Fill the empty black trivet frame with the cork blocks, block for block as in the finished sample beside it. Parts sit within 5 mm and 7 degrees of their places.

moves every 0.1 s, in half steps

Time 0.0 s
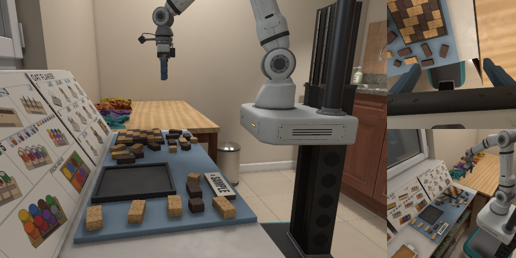C513 R471511513500600500494500600110e547400497

R500500500500500500460
R503502498500504500460
R507506496500510500460
R512514493500514500460
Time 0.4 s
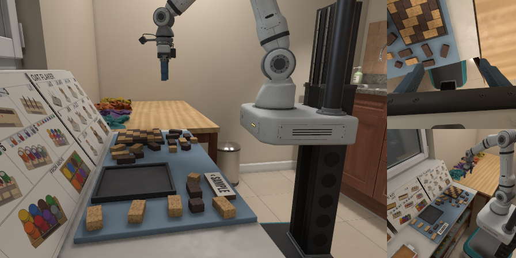C513 R472511512500600500499500600093e547400497

R517526490500516500460
R520546486500518500460
R521562485500518500460
R522580487500518500461
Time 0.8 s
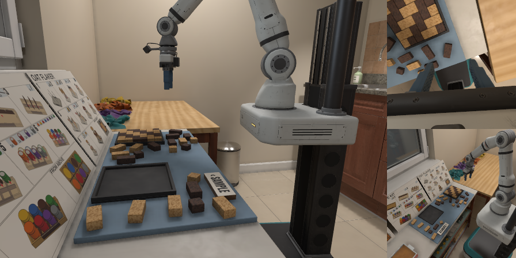C513 R476522509500600500511500599057e545400497

R521592488500518500500
R522602487500520500500
R521608485500520500500
R520606486500518500500
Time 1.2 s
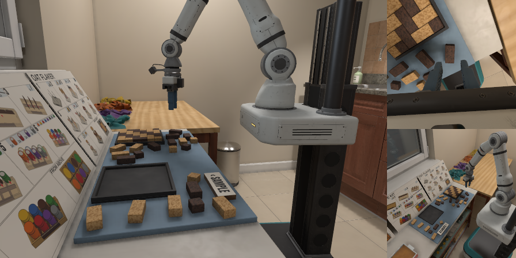C513 R480543507500600500524500597032e533406498

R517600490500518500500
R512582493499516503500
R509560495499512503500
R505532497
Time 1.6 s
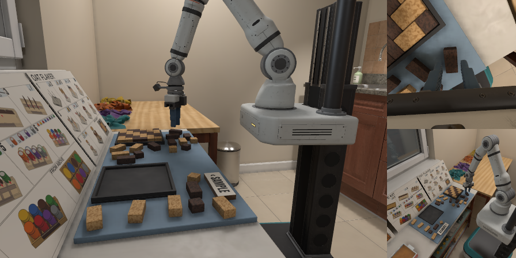C513 R482558505499600500534500594032e520414500

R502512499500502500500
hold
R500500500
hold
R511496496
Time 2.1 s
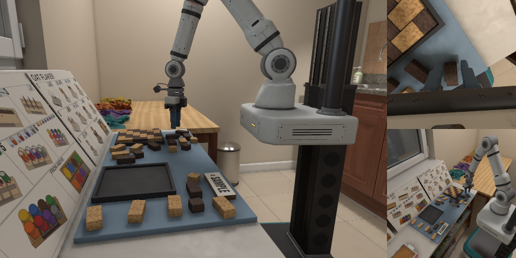C513 R483559505499600500534500594032e519415500

R530490487
R536492483500498500500
R530502484
R517508493
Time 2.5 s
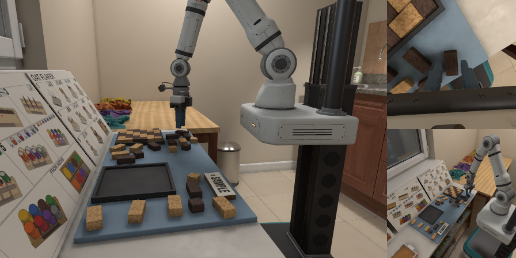C513 R488558502499600500533500594032e522413498

R508506498
hold
hold
R500502500
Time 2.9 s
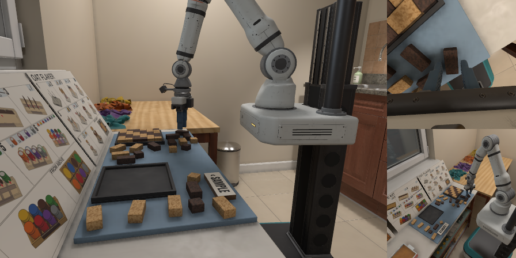C513 R489559502499600500533500594032e521413498

R500512500
R500520500
R500522500
R500516500
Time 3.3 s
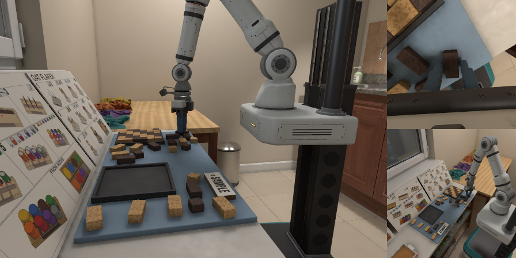C513 R489563502500600500533500594032e518415498

hold
hold
hold
R500500500500500500468
hold
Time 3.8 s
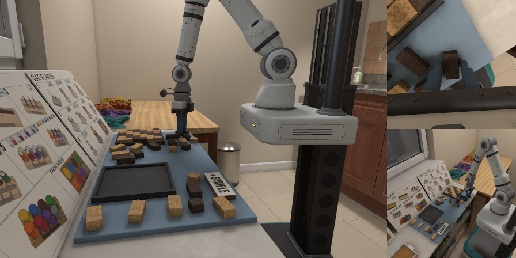C513 R489564502499600500533500594028e517416498

hold
hold
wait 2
R502486499
R502460499
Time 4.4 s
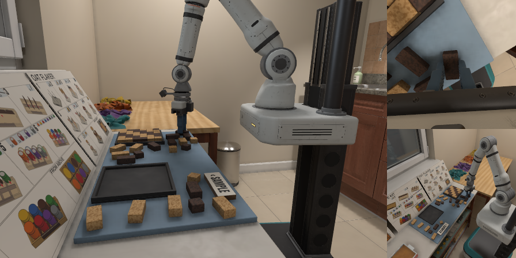C513 R489563502500600500533500594024e518415498

R500446488500498500500
R498452469500492500500
R494468439502488499500
R492480412502486499500
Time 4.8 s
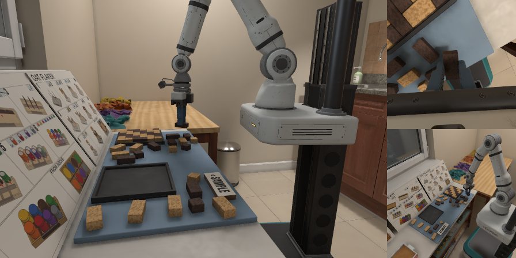C513 R489554496500600501529500596024e526409493

R490488392500486500500
R492496384497486499500
R490500381497484499500
R490500381497484499500
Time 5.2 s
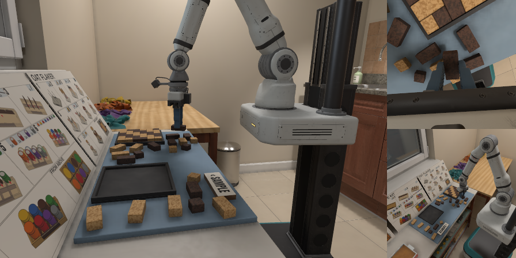C513 R487552473500600501519499598024e527410480

R490500381498484501500
R490500381498486501500
R491500380500486500500
R489500379499486498500
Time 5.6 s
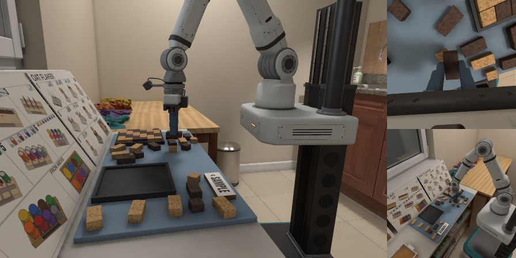C513 R485552449499600501509499600024e527412467

R490500381497484499500
R490502381497484499500
R490502381500486500500
R489500379500486500500
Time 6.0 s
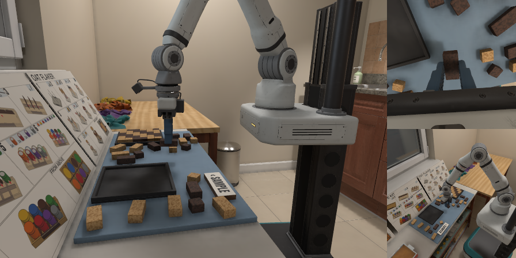C513 R482552424500600501498499600024e527417454

R490500381498484501500
R491500382497484499500
R490504389497486499500
R491510406500486500500
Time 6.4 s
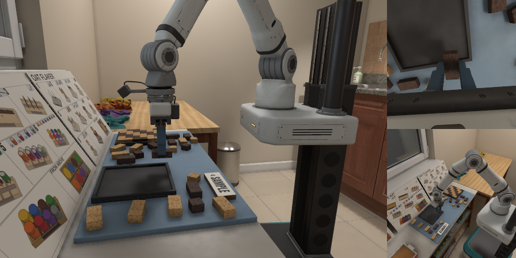C513 R480552400500600501487499599024e527424442

R493518430498486501500
R496522454498490501500
R497520476498494501500
R499510491500498500500
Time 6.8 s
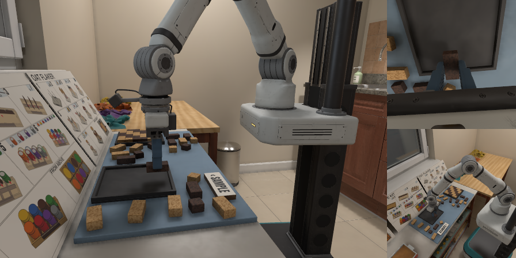C513 R479556390499600501480499598024e525431436

hold
hold
hold
R500506500
R502512499
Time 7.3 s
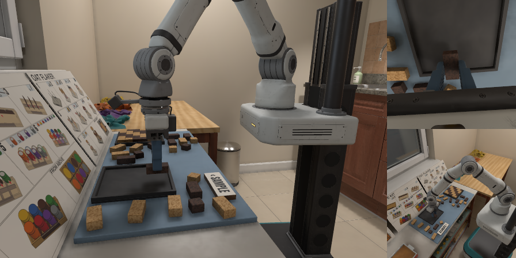C513 R479557389500600501480499598024e525431435

R502522499
R502526499
R500522500
R500512500
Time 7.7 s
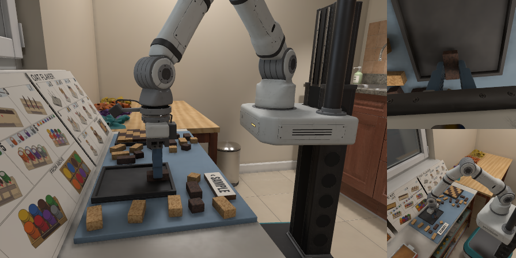C513 R479562389500600501480499598024e524434434

R500506500
hold
hold
hold
R501500502500500500510
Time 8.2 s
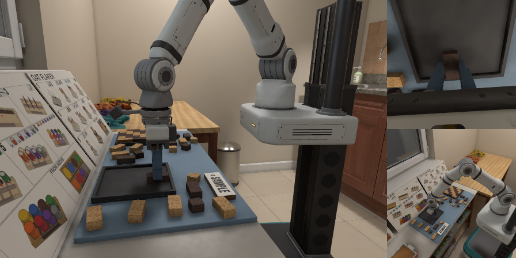C513 R479562389499600500480499598024e523434434

R501500502500500500507
hold
hold
R500488500
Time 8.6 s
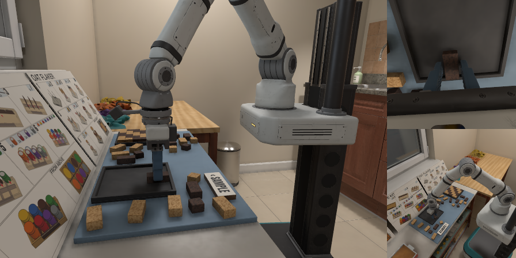C513 R479562389499600501480499598031e523434434

R500468500
R507458491500498500500
R519464477500496500500
R535478454500494500500
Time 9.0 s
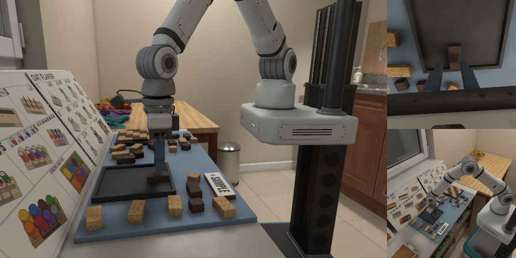C513 R482555386499600500478499598031e526431435

R551486433500492500500
R563492421500492500500
R568496415500492500500
R564504420499494498500
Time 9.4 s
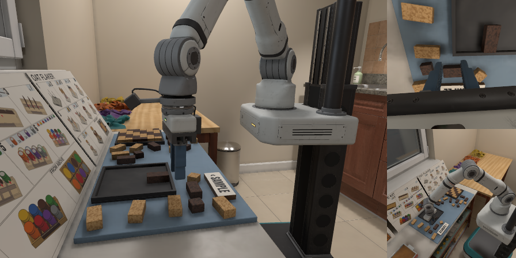C513 R494554370499600501473499596031e533432428

R554512431499494498500
R539520449498494501500
R526528466498494501500
R515524482
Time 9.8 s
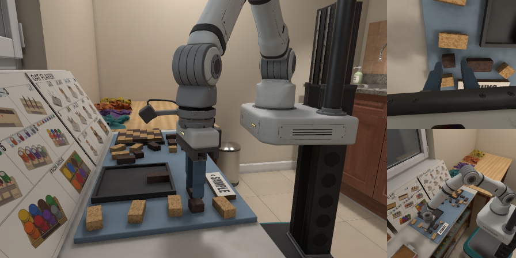C513 R502558360499600500469500595031e538437421

hold
hold
R500498500
hold
R500506500
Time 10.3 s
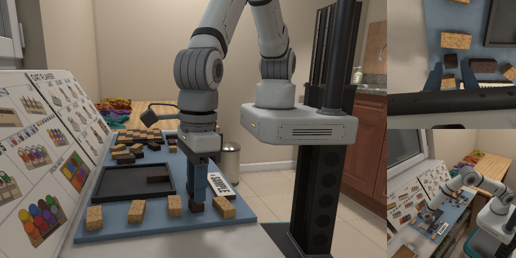C513 R502559360499600500469500595031e538438420

R500518500
R499524498
R499520498
R500512500
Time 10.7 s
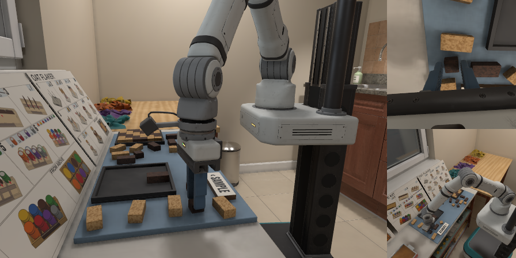C513 R502563360499600500469500595031e537440418

hold
hold
hold
R500498500500500500469
hold
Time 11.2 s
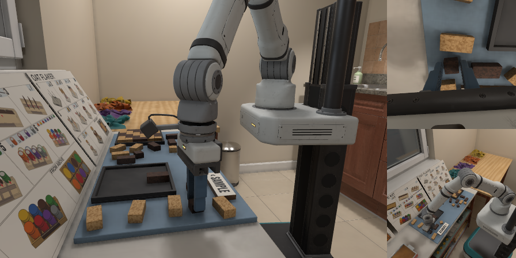C513 R502564360499600500469500595031e537441418

hold
hold
R500496500
R500474500
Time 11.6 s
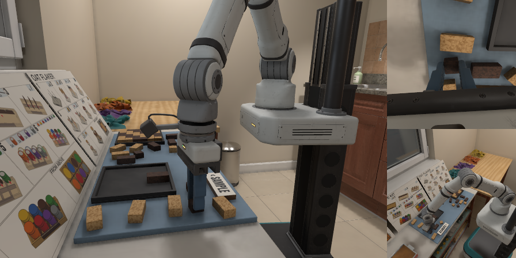C513 R502563360499600500469500595024e537440418

R499452503
R493448516
R485460534502502499500
R472474558502504499500
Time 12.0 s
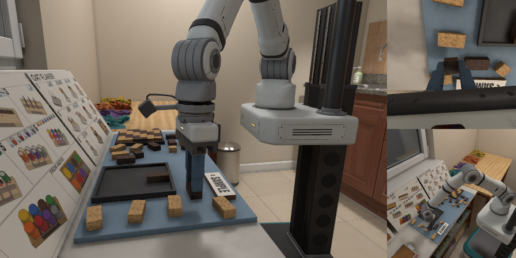C513 R501555363499600500469500595024e538434423

R464482577500506500500
R457490588500506500500
R456498591500506500500
R456500591502506499500
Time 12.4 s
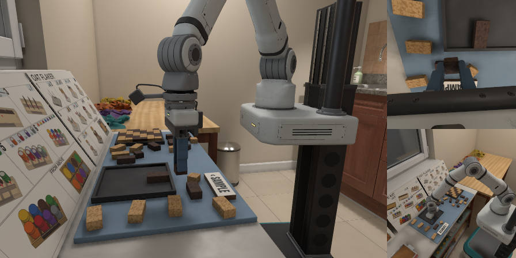C513 R492552380500600499473500596024e533428432

R456500591
R456500591500504500500
R457502588501506502500
R462508578501506502500
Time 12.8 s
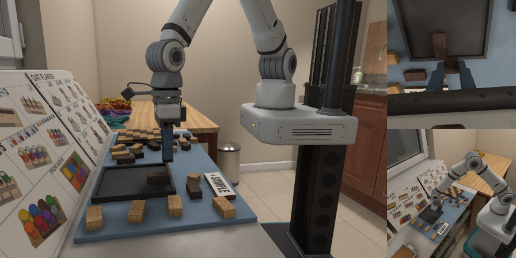C513 R484552398500600499477500597024e528424441

R469514565500504500500
R478520545500504500500
R487520529
R494514510
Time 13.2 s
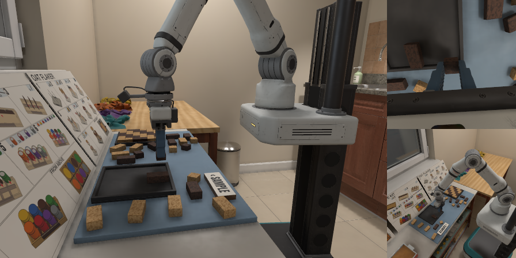C513 R479556408500600500479500598024e524424445

hold
R500500500
hold
hold
R500506500500502500500
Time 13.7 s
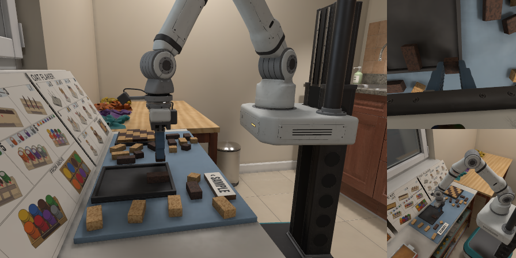C513 R479557409500600500479500598024e524425445

R502512499
R502522499
R501524502
R501522502
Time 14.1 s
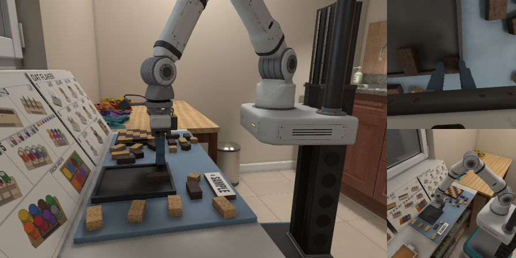C513 R479561409500600500480500598024e522427444

R501514502
hold
R500502500
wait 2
R500500500500500500510
R500500500500500500507
